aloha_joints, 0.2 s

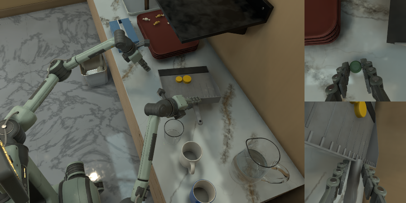R joints 88 0 -62 63 -142 71 -34, 798 122 968, 79 24 -56, 59 -8 80, 29. L joints 81 55 -51 79 -114 95 23, 688 435 910, 45 7 -89, 15 -99 0, 26. Torso joints 223. Camera 454 -320 1782, 19 52 -83, 94 -33 0
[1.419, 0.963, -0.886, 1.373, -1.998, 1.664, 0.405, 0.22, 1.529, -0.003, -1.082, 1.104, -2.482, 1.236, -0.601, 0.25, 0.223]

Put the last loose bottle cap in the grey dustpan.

[1.517, 0.876, -0.893, 1.300, -2.003, 1.727, 0.359, 0.00, 1.526, 0.001, -1.079, 1.111, -2.484, 1.233, -0.595, 0.00, 0.223]
